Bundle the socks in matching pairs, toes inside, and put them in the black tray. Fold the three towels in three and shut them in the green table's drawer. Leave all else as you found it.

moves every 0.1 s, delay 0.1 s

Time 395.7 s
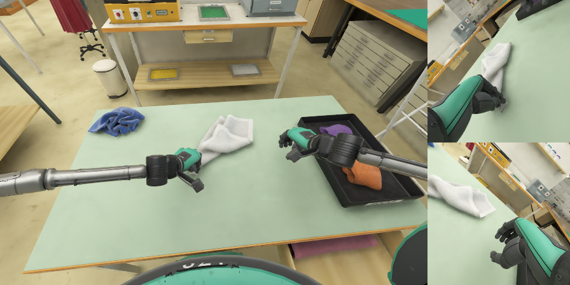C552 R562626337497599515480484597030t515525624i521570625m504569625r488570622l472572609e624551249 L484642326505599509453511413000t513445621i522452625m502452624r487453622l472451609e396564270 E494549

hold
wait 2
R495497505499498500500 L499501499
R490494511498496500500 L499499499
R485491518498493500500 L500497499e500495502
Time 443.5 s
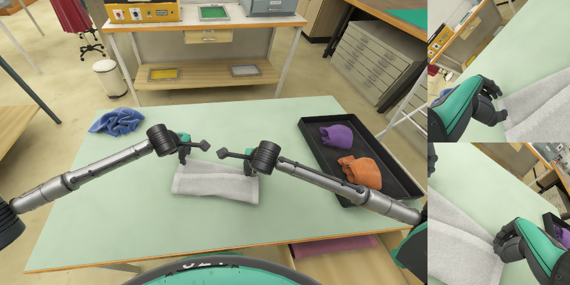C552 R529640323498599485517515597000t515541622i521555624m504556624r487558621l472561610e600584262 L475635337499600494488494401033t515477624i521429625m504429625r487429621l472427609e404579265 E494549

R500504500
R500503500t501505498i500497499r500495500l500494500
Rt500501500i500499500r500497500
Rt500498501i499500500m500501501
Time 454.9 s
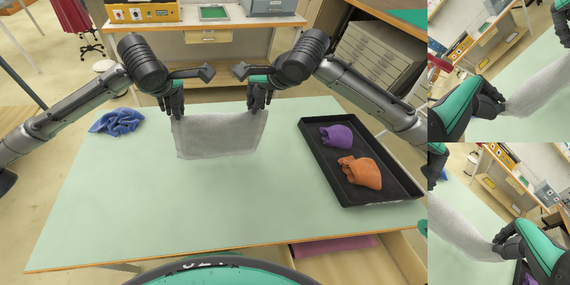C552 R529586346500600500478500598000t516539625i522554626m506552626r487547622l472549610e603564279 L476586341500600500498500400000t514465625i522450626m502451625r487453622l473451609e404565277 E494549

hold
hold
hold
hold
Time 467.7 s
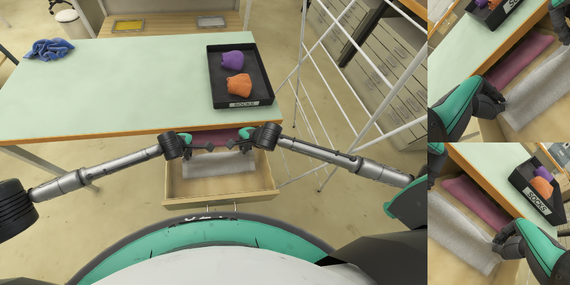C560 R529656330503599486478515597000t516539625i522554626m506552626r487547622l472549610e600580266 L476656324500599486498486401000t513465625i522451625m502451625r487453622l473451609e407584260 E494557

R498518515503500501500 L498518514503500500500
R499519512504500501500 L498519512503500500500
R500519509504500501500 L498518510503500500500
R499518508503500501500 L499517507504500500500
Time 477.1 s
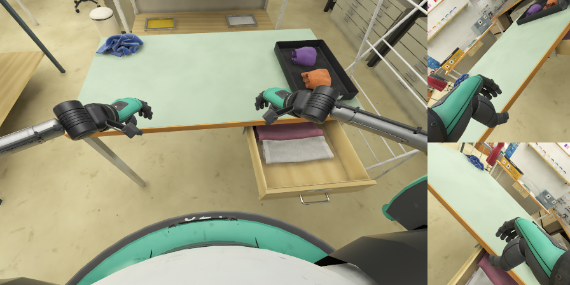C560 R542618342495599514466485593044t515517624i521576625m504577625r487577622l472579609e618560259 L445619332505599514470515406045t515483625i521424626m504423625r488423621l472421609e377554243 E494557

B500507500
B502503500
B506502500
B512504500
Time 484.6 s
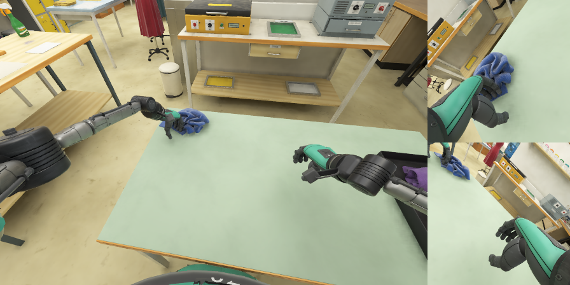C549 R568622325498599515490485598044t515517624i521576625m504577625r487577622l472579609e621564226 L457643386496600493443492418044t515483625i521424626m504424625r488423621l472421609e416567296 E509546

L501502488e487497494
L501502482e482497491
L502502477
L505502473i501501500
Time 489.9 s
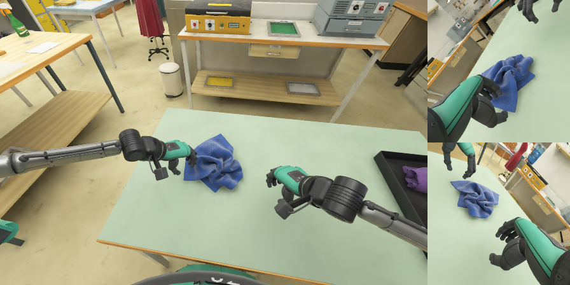C549 R545626307498600505472495596040t515520624i521574625m504575625r487575622l472577609e618571226 L474632333504600503421505438036t515479624i521427625m504428625r488427621l472425609e386557274 E509546

L499514499499498501500t500499500i500501500m499500500
L499514499499497501500t501490498i500506499m500503500
L499513499t500506501i500499501m500500501
L498513498500498500500
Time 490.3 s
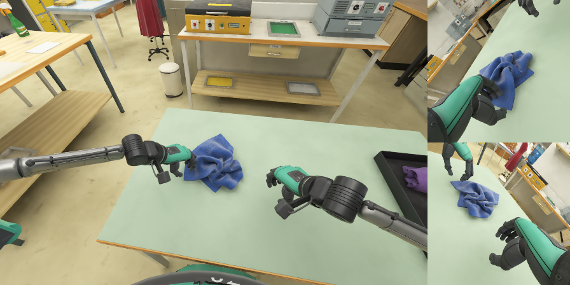C549 R545626307498600505472495596040t515520624i521574625m504575625r487575622l472577609e618571226 L474638332503600502423504436024t516470623i521432625m504430625r488429621l472427609e387560274 E509546

L499512499m500499500
L501511500500499500500
L501509501
L500506501
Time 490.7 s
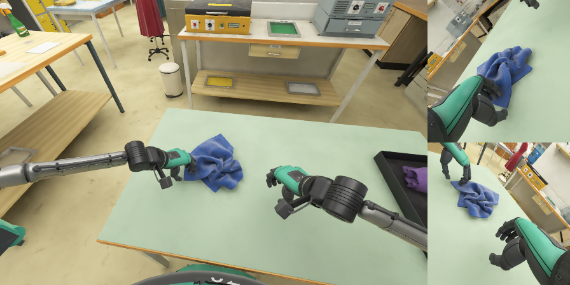C549 R545626307498600505472495596040t515520624i521574625m504575625r487575622l472577609e618571226 L474643332503600502424503435032t515477624i521430626m504430625r488429621l472427609e388562274 E509546

hold
hold
Lt500497500i500503500m500502500r500502500l501503500
Lt500495500i500506500m500504500r500505500l501505500
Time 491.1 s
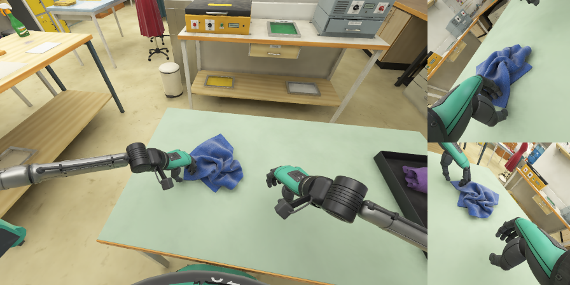C549 R545626307498600505472495596040t515520624i521574625m504575625r487575622l472577609e618571226 L474643332503600502424504435031t515476624i521430626m504430625r488429621l472427609e388562274 E509546

Ll500505500
L500501499501500499500t500496500i500506499m500504500r500505500l500505500
Lt500496500i500506499m500504500r500505500l500505500
L499501500i500505500m500504500r500505500l500505500
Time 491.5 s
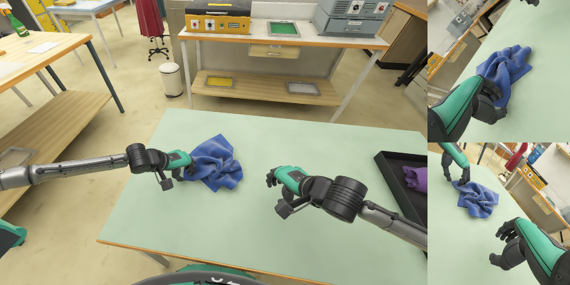C549 R545626307498600505472495596040t515520624i521574625m504575625r487575622l472577609e618571226 L474644332504600503424505435019t515471624i521437625m504435625r488436621l472434609e388562274 E509546

Lt500497500m500504500r500505500l500505500
L499501500501500499500t500496500i500504500m500504500r500505500l500505500
Li500505500m500504501r500505500l500506500
L499501499501500499500t500496500i500505500m500504501r500505500l500506500
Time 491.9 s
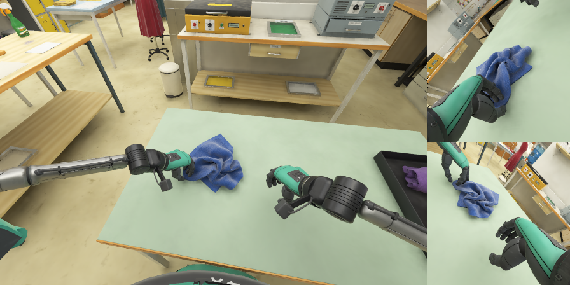C549 R545626307498600505472495596040t515520624i521574625m504575625r487575622l472577609e618571226 L474644332505600504424507435011t515467624i521442626m504440625r488442622l472441609e387562273 E509546

L499501499502500498500t500496500i500506500m500504500r500505500l500506500
L499501499502500498500t500496500i500506500m500505500r500505500l500506500
Lt500495500i500507499m500505500r500505500l500506500
Lt500495500i500508498m500505500r500505500
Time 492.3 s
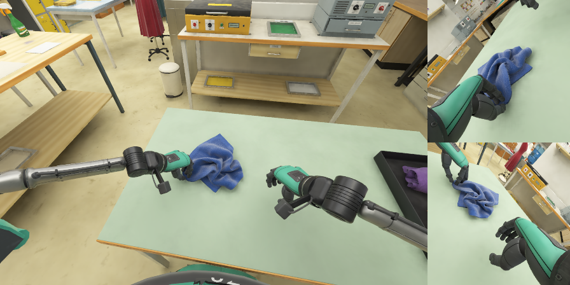C549 R545626307498600505472495596040t515520624i521574625m504575625r487575622l472577609e618571226 L474643332507600507425510435002t515463625i521447626m504445626r488448622l472448610e387562272 E509546

Lt500494500m500506500r500505500
Lt500492499m500506499
Li499503499m500504499
L499502500t502480493i498509496m500505497
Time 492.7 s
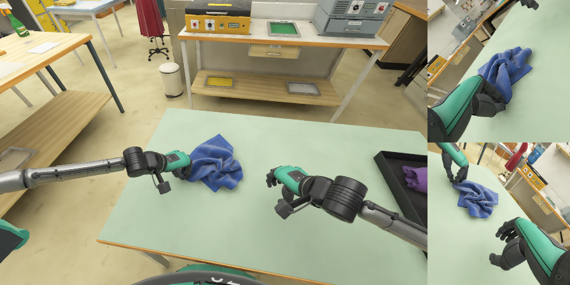C549 R545626307498600505472495596040t515520624i521574625m504575625r487575622l472577609e618571226 L474643332507600507425510435000t515462626i522450626m504449626r488453622l472451610e387562272 E509546

Lt504467484i497517492m501508495
Lt506459476i497523488m501511493
Lt507464478
Li496521489
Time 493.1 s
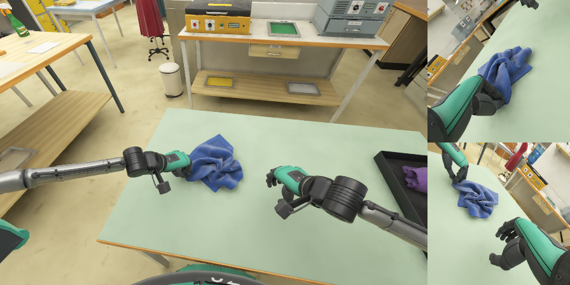C549 R545626307498600505472495596040t515520624i521574625m504575625r487575622l472577609e618571226 L474643332507600507425510435000t513450622i522453625m504451624r488453622l472451610e387562272 E509546

Lt507469480
L499500500
L498496500
L497492500
L497489499
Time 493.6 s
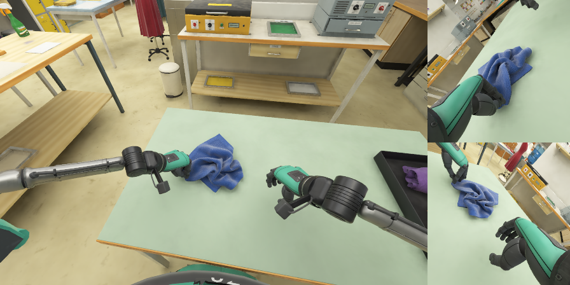C549 R545626307498600505472495596040t515520624i521574625m504575625r487575622l472577609e618571226 L473642332507600506425510435000t513450622i522453625m503451624r488453622l472451610e386561272 E509546

L496489499
L495490499
L494491499500500499500
L492492499
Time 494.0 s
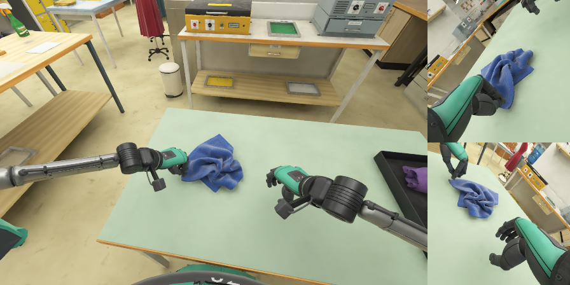C549 R545626307498600505472495596040t515520624i521574625m504575625r487575622l472577609e618571226 L471638331507600507425510435000t513450622i522453625m503451624r488453622l472451610e384558270 E509546

L493494499
L495497499t503499500i499502499m501501500r500496500l500497500
Li499501499
L500500500t503491496i499506498m500502500
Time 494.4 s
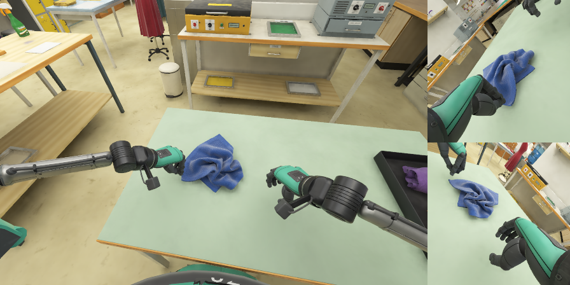C549 R545626307498600505472495596040t515520624i521574625m504575625r487575622l472577609e618571226 L469636331508599507425510435000t513452623i522449626m504450625r488450622l472449609e383557269 E509546

Lt502492495i499507497
Lt501497498i500505499m499501500
Lt500503500i500501500m500499500
hold
L501500500t500504500i500499500m499497501r500498500l500498500
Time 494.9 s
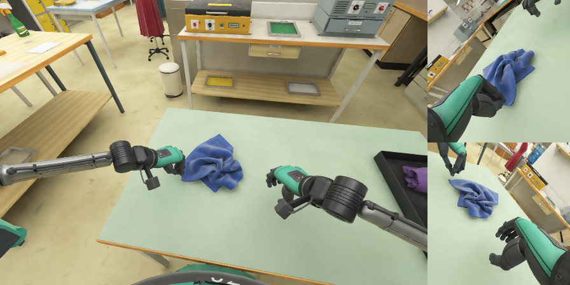C549 R545626307498600505472495596040t515520624i521574625m504575625r487575622l472577609e618571226 L469636331508599506425510435000t513454622i523450626m503450625r488449622l472448610e383557269 E509546

L503500499499499501500t500512501i502491502m498489502r499491501l498491501e502498504
L504500498499499502500t500524501i501480502m499479502r500483501l500485501e503499505
L505499499499500502500t500525501i501479501m499476501r500480500l501481500e503502504
L504501499498500502500i500483500m501486499l501488499e502503503
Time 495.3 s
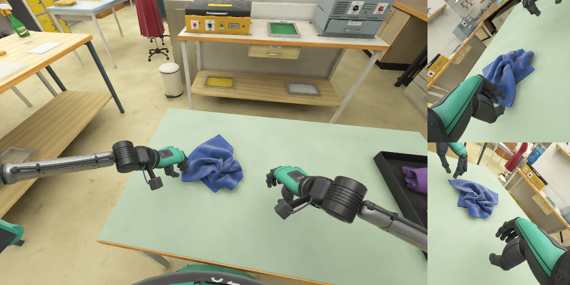C549 R545626307498600505472495596040t515520624i521574625m504575625r487575622l472577609e618571226 L470637331506600505425508434027t513474623i524433628m502431627r487433622l472433610e384557271 E509546

L503500499t501507501i498492499m502494499r500492499l501492499
L503500499499499502500i498497499l500495499
L503501499499499502500i498500499
L503502500i499500499
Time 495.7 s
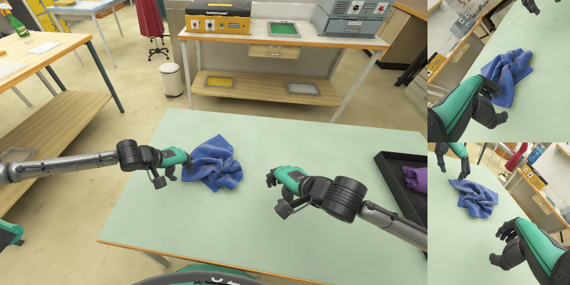C549 R545626307498600505472495596040t515520624i521574625m504575625r487575622l472577609e618571226 L472637330503600503425505433041t514481624i522425626m504425626r487426622l472424609e385558272 E509546

L502504500499500501500
L502505500t501499500i499501499m500501499
L502505500
L501507500
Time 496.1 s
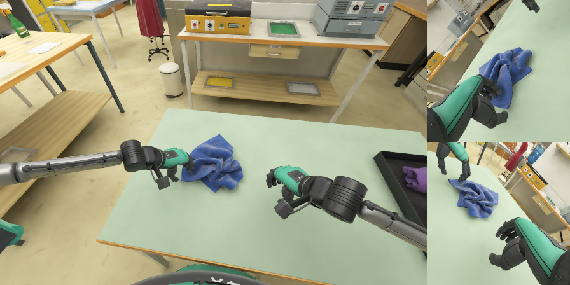C549 R545626307498600505472495596040t515520624i521574625m504575625r487575622l472577609e618571226 L472639330502600502425503433040t515481624i521426625m504426625r487425622l472423609e386559273 E509546

L500509500
L500509500
L500508500
L500506500
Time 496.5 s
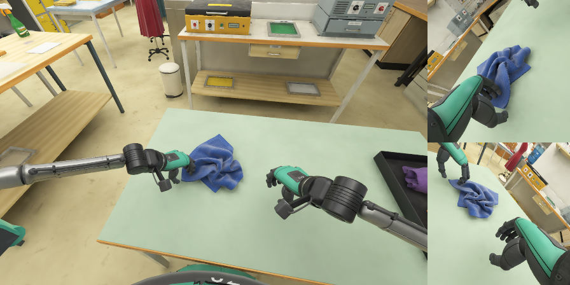C549 R545626307498600505472495596040t515520624i521574625m504575625r487575622l472577609e618571226 L473643330502600502425503433039t515481624i521427625m504426625r487425622l472423609e387561273 E509546

L500504500
L500502500
hold
L500501500
hold
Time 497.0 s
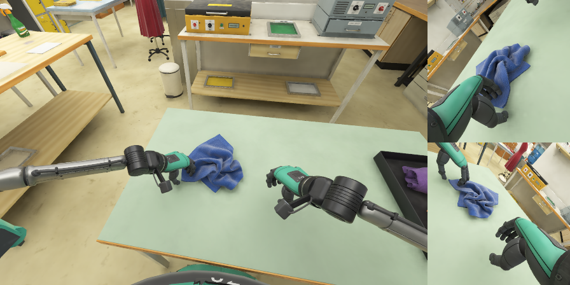C549 R545626307498600505472495596040t515520624i521574625m504575625r487575622l472577609e618571226 L473644331503600503425504433039t515481624i521427625m504427625r487425622l472423609e387561273 E509546

Li500499500
Lt500496500i500504500m500504500r500505500l501506500
L501501501
L502501502t500496500m500504500r500505500l500506500
L502501502t500496500i500504500m500504500r500505500l500505500
L502500502500500500500i500504500m500504500r500505500l500505500
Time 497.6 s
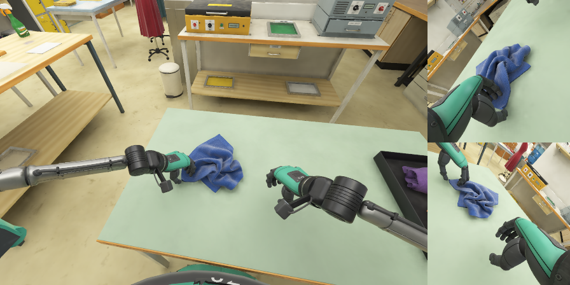C549 R545626307498600505472495596040t515520624i521574625m504575625r487575622l472577609e618571226 L473644331503600503425504433031t515477624i521431625m504431625r487431622l472430609e387562274 E509546

L502500502500500499500t500496500m500504500r500505500l500505500
L502501502t500496500i500504500m500504500r500505500l500505500
L502501502501500499500t500496500m500504500r500505500l500505500
L502500502t500496500i500503500m500504500r500505500l500505500
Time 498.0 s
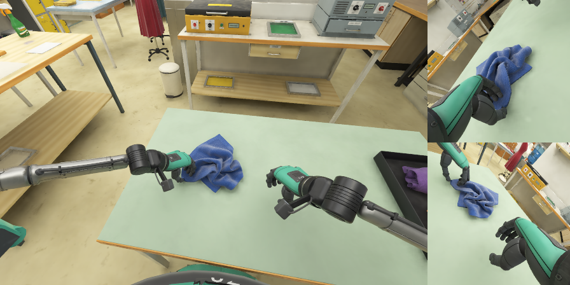C549 R545626307498600505472495596040t515520624i521574625m504575625r487575622l472577609e618571226 L474644332504600503425505433021t515472624i521436625m504436625r487437622l472436609e388562274 E509546

L502501502t500496500i500503501m500504501r500505500l500505500
L502501502501500499500t500496500i500503501m500504501r500505500l500505500
L502500502t500496500i500503500m500504500r500505500l500505500
L502501502502499498500t500495500i500505500m500505500r500505500l500505500
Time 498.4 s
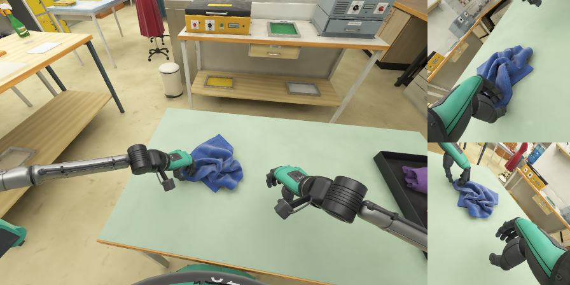C549 R545626307498600505472495596040t515520624i521574625m504575625r487575622l472577609e618571226 L475644333505600505425507434012t515468624i521441625m504442625r487444622l472443609e388563274 E509546

L502501502502499498500t500495500m500505500r500505500l500505500
L501501501502500498500t500495500i500504500m500505500r500505500l500505500
Lt500494500i500505500m500505500r500506500l500505500
L500501500t500493500i500505500m500506500
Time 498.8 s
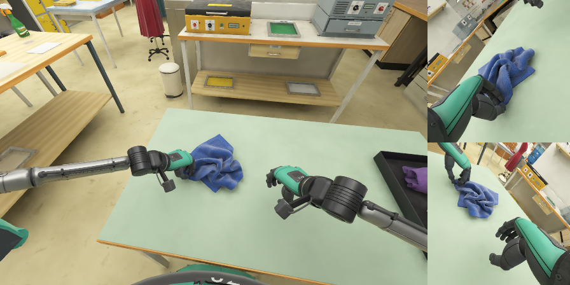C549 R545626307498600505472495596040t515520624i521574625m504575625r487575622l472577609e618571226 L476644334508599507426510433004t516464625i521445625m503446626r487450622l472449609e388564274 E509546

Lt499492499i500506499m501506499
Lt499496499i500507498m501506499l501500500
Lt501481493i499510496m501506497
Lt503466485i498517493m501510495
Lt505455475i498523488m501513492
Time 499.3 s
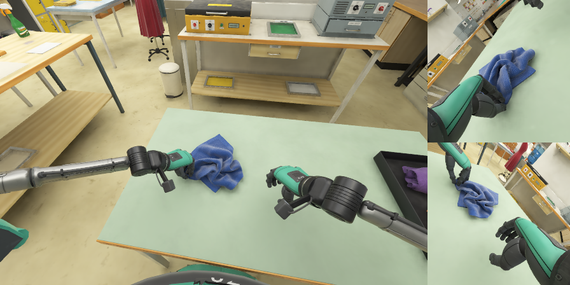C549 R545626307498600505472495596040t515520624i521574625m504575625r487575622l472577609e618571226 L476643334508599507426511434000t516463626i521449626m504450626r487453622l473451609e388564274 E509546

hold
Li495521489
Li497522489
hold
hold
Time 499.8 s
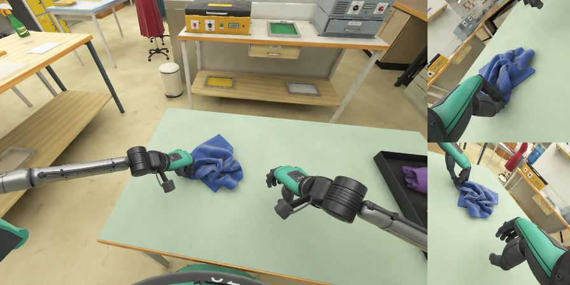C549 R545626307498600505472495596040t515520624i521574625m504575625r487575622l472577609e618571226 L476643334508599507426511434000t514458624i522449626m506450626r487453622l473451609e388564274 E509546

L500498500
L499492500i497523488
L496485500
L493480499t507469480
L488477498500501500500i498517491
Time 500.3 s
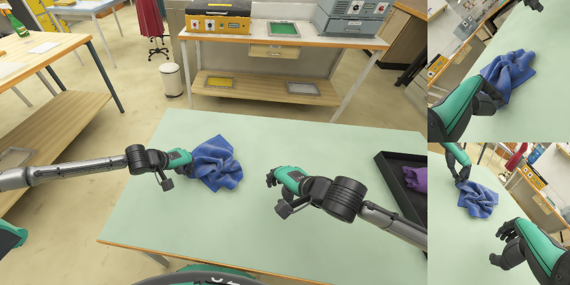C549 R545626307498600505472495596040t515520624i521574625m504575625r487575622l472577609e618571226 L475639333508599507426510433000t513451622i521454624m506449626r487453622l473451609e386560272 E509546

L484477497
L480478497t507469481
L478480497499501500500
L476482497t505485493i499508496m499508496r500496500l500496500
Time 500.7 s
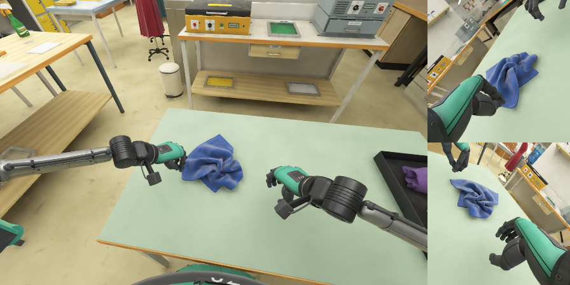C549 R545626307498600505472495596040t515520624i521574625m504575625r487575622l472577609e618571226 L468630332508599507425510434000t513451622i521453624m506448626r487453622l473451609e380552268 E509546

L474484497
L473486497
L472488497t505486494m500507496
L473491497t503490495i499505498m499505497
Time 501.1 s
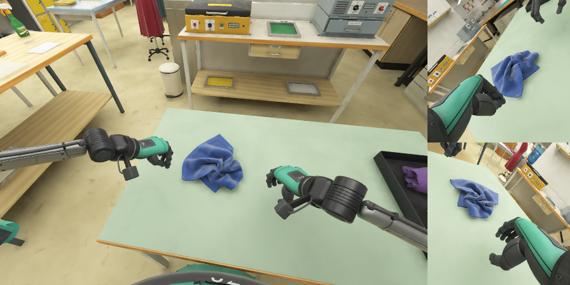C549 R545626307498600505472495596040t515520624i521574625m504575625r487575622l472577609e618571226 L457624331507600507425510435000t513451622i522453624m504448626r487450622l473447609e376544260 E509546

L475493498t502496498i500502500m499504498
L478495498t501502500i501499501m500502499
L482497498t501505501i501498501m500501500
L488499499t501505501i501497501
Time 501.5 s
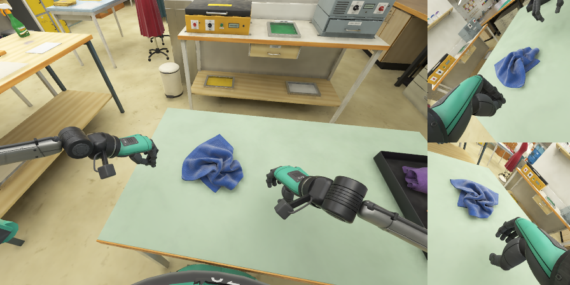C549 R545626307498600505472495596040t515520624i521574625m504575625r487575622l472577609e618571226 L447621330507600507425510435000t512452622i523451625m503448626r487449622l473447609e374539255 E509546

Li500498501
L499500500t501503500
Lt501502500
Li501499500
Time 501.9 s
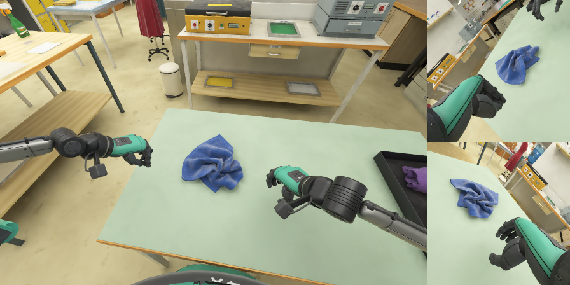C549 R545626307498600505472495596040t515520624i521574625m504575625r487575622l472577609e618571226 L445621330507600506425510435000t512454621i523451625m503449626r487449622l473447609e374539254 E509546

L504500500t500505501i502496501m500497500r500497500l499497500
L510501501499499501500t500517502i501485503m499489501r500491500l498489501
L517503502498498502500t500528502i502476502m498477501r500480501l499478501
L522504503498497502500t501526501i501475501m500479500r500478500l501479500
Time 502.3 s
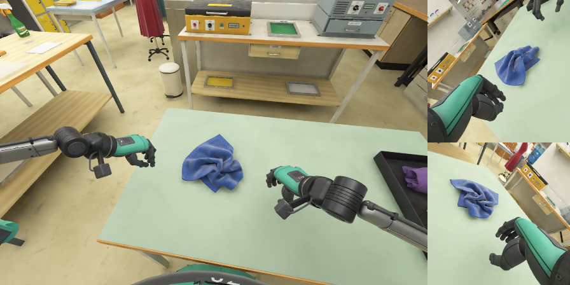C549 R545626307498600505472495596040t515520624i521574625m504575625r487575622l472577609e618571226 L448622330506600505426508434017t512469623i524437628m502437627r487440622l471436610e374541257 E509546

L527507503498497503500i499484499m502486499l501486499
L529509503497497503500t501507500i498493498m502493498r500491499l501493499
L529512503497496503500t501502500i497499498m501497499
L528514503497496504500t501500501i498500499e515519525
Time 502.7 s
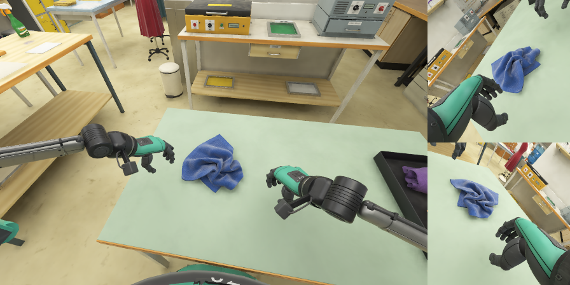C549 R545626307498600505472495596040t515520624i521574625m504575625r487575622l472577609e618571226 L459626331502600501429502430048t513485623i523422626m503423626r487423622l472421609e378549265 E509546

L527516503498497503500e516518524
L526517503499498502500
L522520501t501499501i499501500m501500500
L517521500
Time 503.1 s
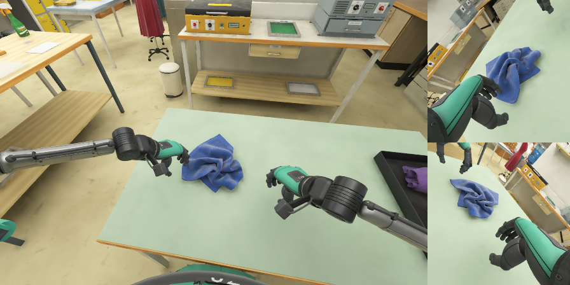C549 R545626307498600505472495596040t515520624i521574625m504575625r487575622l472577609e618571226 L470633332499600498431498427047t514485624i521422626m504422626r487422621l472420609e385556274 E509546

L512520500500500500500t501499500
L507517500
L503514499
L501511499
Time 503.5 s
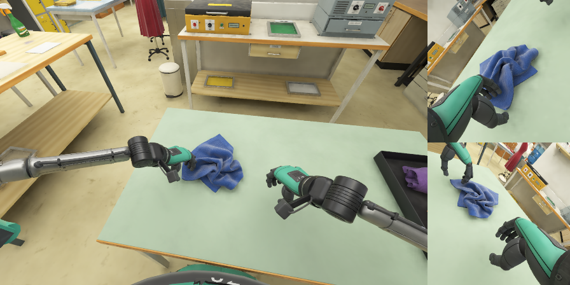C549 R545626307498600505472495596040t515520624i521574625m504575625r487575622l472577609e618571226 L473640332499600498431498427046t515484624i521423626m504422626r487422621l472420609e388561276 E509546

L500509500
L500507500
L500505500
L500504500
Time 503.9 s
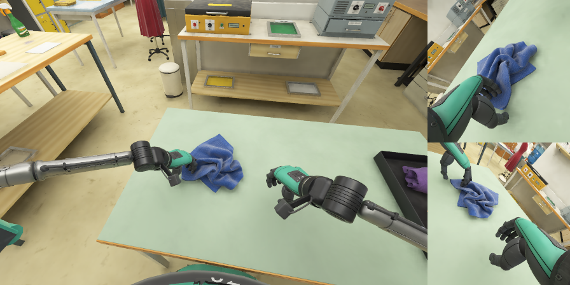C549 R545626307498600505472495596040t515520624i521574625m504575625r487575622l472577609e618571226 L474643332499600499431498427046t515484624i521423626m504423625r487422621l472420609e389562276 E509546

Li500499500
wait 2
L500503500500500500500t500497500i500503500m500503500r500503500l500502500
L500503501501500499500t500495500i500505500m500505500r500505500l500504500
L501503501i500505500l500504500
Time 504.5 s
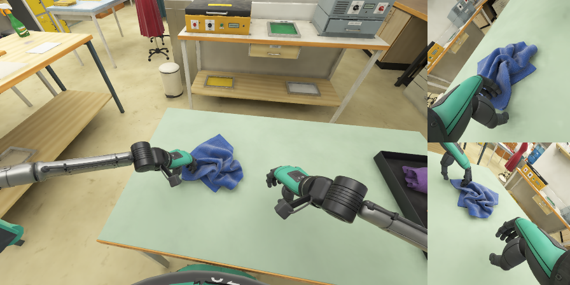C549 R545626307498600505472495596040t515520624i521574625m504575625r487575622l472577609e618571226 L474643333500600500431500427042t515482624i521425625m504425625r487424621l472421609e389563276 E509546

L501503501t500496500i500505500m500505500r500505500l500504500
L501503501t500496500i500505500m500504500r500505500l500504500
L501503501t500496500i500505500m500504500r500505500l500504500
L501503501t500496500i500505500m500504500r500505500l500505500
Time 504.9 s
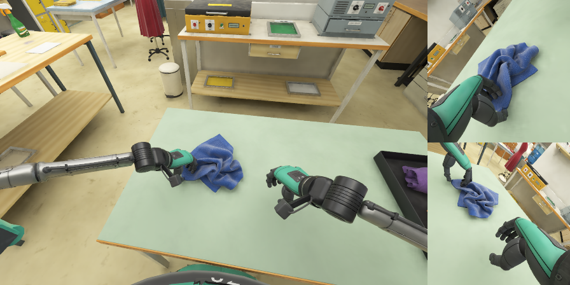C549 R545626307498600505472495596040t515520624i521574625m504575625r487575622l472577609e618571226 L475644334501600501431501427031t515477624i521431625m504431625r487430621l472427609e390563276 E509546

L501503501t500496500i500505500m500504500r500505500l500505500
L501503501t500496500i500505500m500504501r500505500l500505500
L501503501t500495500i500505500m500504501r500505500l500506500
L501503501t500495500i500505500m500504500r500505500l500506500
